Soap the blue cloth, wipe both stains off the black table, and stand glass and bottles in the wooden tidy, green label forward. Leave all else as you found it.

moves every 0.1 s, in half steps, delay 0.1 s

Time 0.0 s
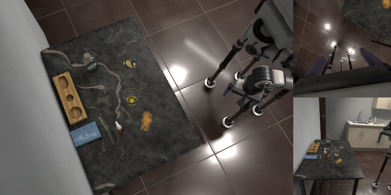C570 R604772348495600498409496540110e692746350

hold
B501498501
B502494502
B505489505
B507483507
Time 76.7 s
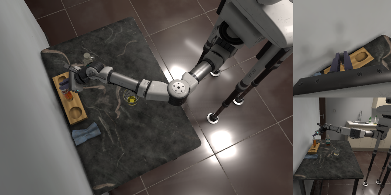C570 R402795371420560492490500600012e536759350

hold
R500502500
hold
hold
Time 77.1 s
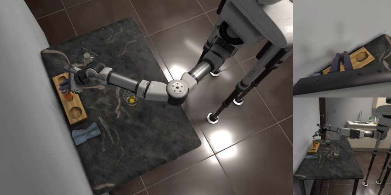C570 R402796371420560492490500600012e536759350

hold
hold
R501502498
R501504498
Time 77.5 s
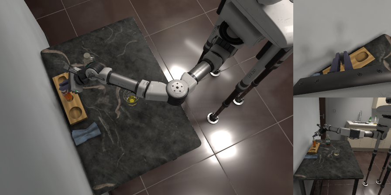C570 R402796371420560492490500600012e536759350

R501508498
R500510500
R500510500
R500510500
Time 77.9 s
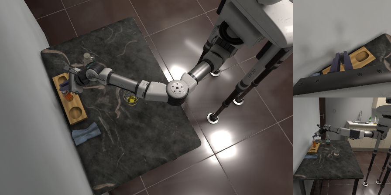C570 R402798370420560492490500600012e536760350

R500510500
R500512500
R500510500
R500510500
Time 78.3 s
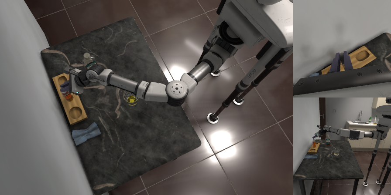C570 R402800370420560492490500600012e536762350

R500510500
R500512500
R500512500
R500510500
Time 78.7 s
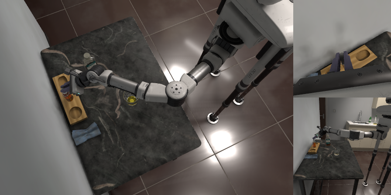C570 R402802370420560492490500600012e535763350

R500500500
hold
hold
hold
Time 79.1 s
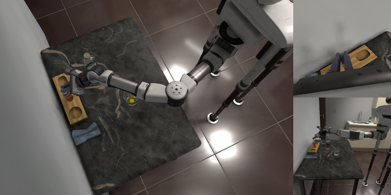C570 R402802370420560492490500600012e535763350

hold
hold
R500500500500500500524
hold
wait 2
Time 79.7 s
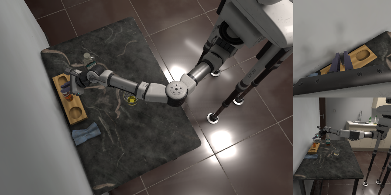C570 R402802370420560492490500600027e536763350

hold
hold
R503496499
R508490501
R518478503500502500529
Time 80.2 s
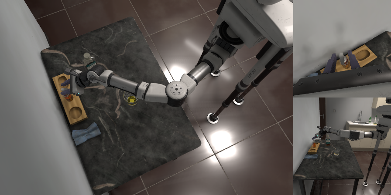C570 R402801370420560492490500600036e536762350

R529464508500506500500
R541456515500514500500
R549456534500526500500
R554462551500534500500
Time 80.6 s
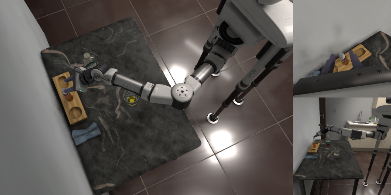C570 R410793374420560500500500600058e543758344

R558468564500538500500
R558474573502538501500
R558480577503538499500
R559484582501538498500
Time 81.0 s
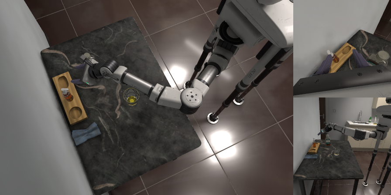C570 R423787390423559523529500596065e550757339

R558486583500538500500
R557486581500536500500
R549490573501532498500
R540492558501526498500
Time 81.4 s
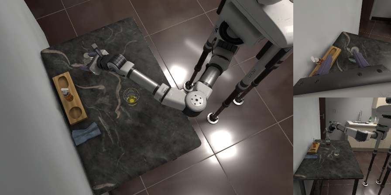C570 R433785404430560539549501587065e553758337

R528496540502518501500
R517498522502510501500
R506500511
R501500503500502500500
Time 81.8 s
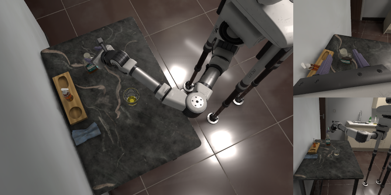C570 R437784410433559545556500583065e553760337

hold
hold
hold
R494508504
R490520509
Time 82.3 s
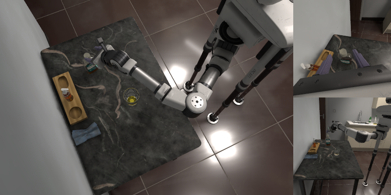C570 R437784410433559546557500582065e553760337

R481538514
R472552519
R468558523
R468556523
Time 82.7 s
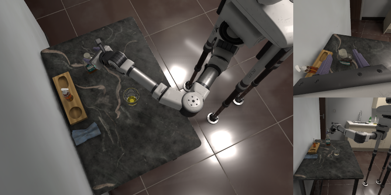C570 R433793413434559546557500582065e548765340

R478544517
R485528511
R492512503
R497504501
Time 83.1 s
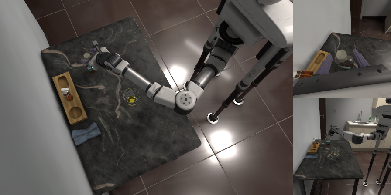C570 R428801416434559546557500582065e544768342

hold
R502500501500500500460
R500500500500500500460
R500500500500500500460
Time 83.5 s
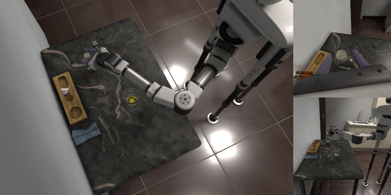C570 R428801416433559546557500582051e545768342

R500500500500500500460
R500500500500500500460
R500500500500500500468
hold
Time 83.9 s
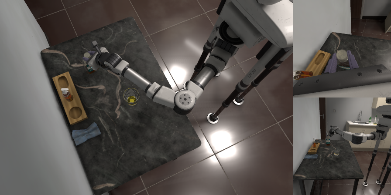C570 R428801416433559546557500582031e545768342

hold
R500488500
R500478500498498499500
R495468496500488500500
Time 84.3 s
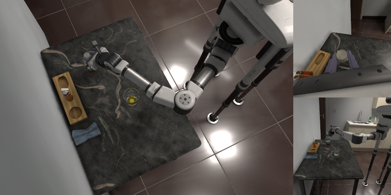C570 R428799416433559545556500583031e544766342

R490464493500476500500
R479464487500466500500
R473466482500462500500
R468472478499460502500
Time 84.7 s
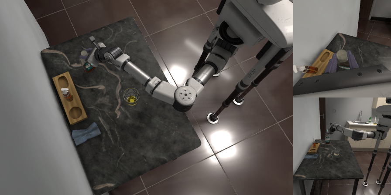C570 R425792414426560530538500593031e543758344

R464476476499458502500
R459480474500458500500
R455484472500460500500
R453486471500460500500e463484541
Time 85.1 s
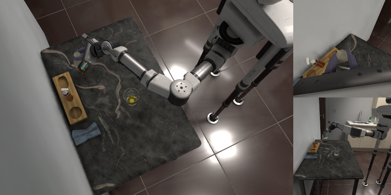C570 R417788409420560508510500600031e536754350

R452490471499460502500e458486547
R452492471499460502500e457492551
R451494468500460500500e454496557
R452496469500460500500e457494560
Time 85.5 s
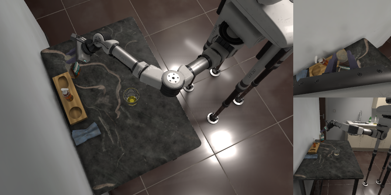C570 R406786403421560485482500598031e528752360

R454498470499460502500e455498566
R457500473499460502500
R459504474500460500500
R463508474498460499500
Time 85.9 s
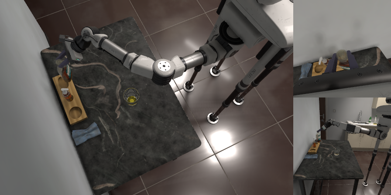C570 R397786397428560464455499589031e519753375

R467512475498460499500
R476518481500464500500
R486522487500468500500
R494520493499478502500
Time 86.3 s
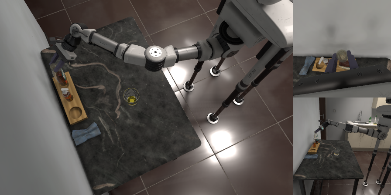C570 R392790392440560447433500574031e512757392

R499516497499488502500
R501510498
R500504500
hold
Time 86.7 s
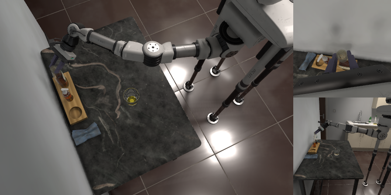C570 R392792392443559443429499571031e511758396

hold
R499502502
R498504504
R497508507
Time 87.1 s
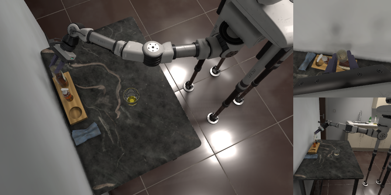C570 R391793392443559443429499571031e511759396

R498508506
R499510502
R500510500
R500510500
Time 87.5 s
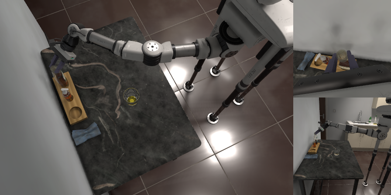C570 R391795393443559443429499571031e510760397

R500510500
R500512500
R500512500
R500512500
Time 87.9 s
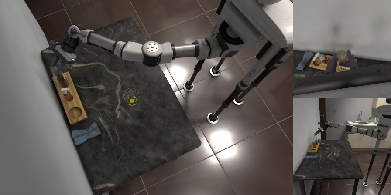C570 R391797393443559443429499571031e510761397

R500510500
R500510500
R500510500
R502512501
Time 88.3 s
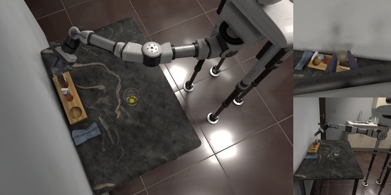C570 R391799393443559443429499571031e510762397

R500500500
hold
hold
hold
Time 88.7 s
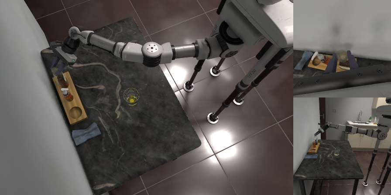C570 R391799393443559443429499571031e510762397

hold
hold
R500500500500500500523
hold
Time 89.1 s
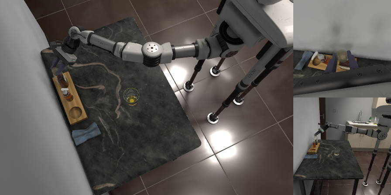C570 R391799393443559443429499571031e510762397

hold
hold
hold
hold
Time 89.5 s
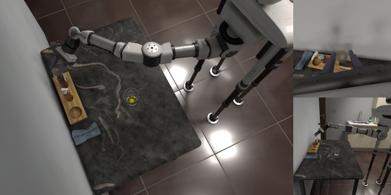C570 R391799393443559443429499571054e510762397

hold
R505492504
R509484508500498500540
R517468516500498500540
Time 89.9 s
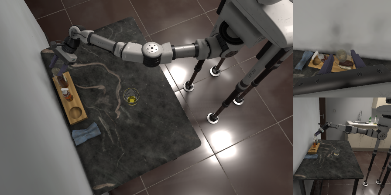C570 R392797394443559443429499570068e510761396

R526458522500500500540
R545460517501498498528
R566472504503496499500
R587488489503494497500
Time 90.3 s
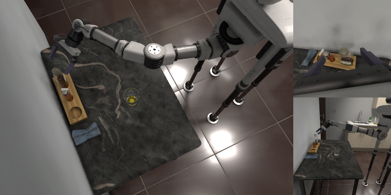C570 R401790397444560443428499569110e513755388

R602500480503494497500
R609510475502494496500
R608516472502492496500
R607520469502492496500
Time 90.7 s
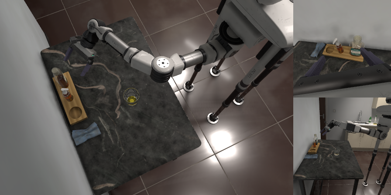C570 R425792392448562441425499566110e522751369

R607522469503494497500
R607522469503494497500
R605524468503494497500
R603526468502492496500
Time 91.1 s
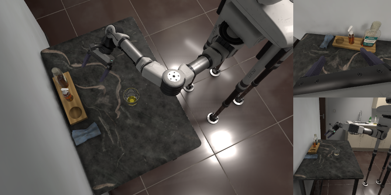C570 R444795387450563441423499564110e533750355

R604528466502492496500
R605526467503494497500
R605526467503494497500e564486451
R603526468503494497500e564466462
